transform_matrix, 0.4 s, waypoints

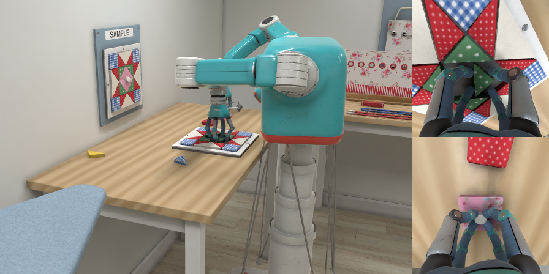R 344 -433 26, -1 0 -100, 52 -85 -1, 16, tips 0 -14 123, 15 0 123, 0 15 123, -15 0 123. L 294 -69 26, -8 12 -99, -98 17 10, 40, tips 0 28 123, 25 0 122, 0 -25 122, -29 0 122. Base. Camera 45 1485 535, 18 -93 -31, -98 -19 1
right matrix: 0.853 0.522 -0.009 0.344 0.522 -0.853 0.004 -0.433 -0.005 -0.008 -1.000 0.026; gripper: 0.016; thumb: 0.000 -0.014 0.123; index: 0.015 0.000 0.123; middle: 0.000 0.015 0.123; ring: -0.015 0.000 0.123
left matrix: -0.177 -0.981 -0.077 0.294 -0.979 0.168 0.116 -0.069 -0.101 0.096 -0.990 0.026; gripper: 0.040; thumb: 0.000 0.028 0.123; index: 0.025 0.000 0.122; middle: 0.000 -0.025 0.122; ring: -0.029 0.000 0.122
base: 0.000 0.000 0.000

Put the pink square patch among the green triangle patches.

right matrix: 0.853 0.522 -0.009 0.343 0.522 -0.853 0.004 -0.433 -0.005 -0.008 -1.000 0.027; gripper: 0.000; thumb: 0.000 -0.004 0.119; index: 0.002 0.000 0.117; middle: 0.000 0.003 0.116; ring: -0.001 0.000 0.116
left matrix: -0.189 -0.969 -0.162 0.287 -0.961 0.148 0.233 -0.057 -0.202 0.200 -0.959 0.031; gripper: 0.047; thumb: 0.000 0.030 0.123; index: 0.031 0.000 0.123; middle: 0.000 -0.030 0.123; ring: -0.031 0.000 0.123
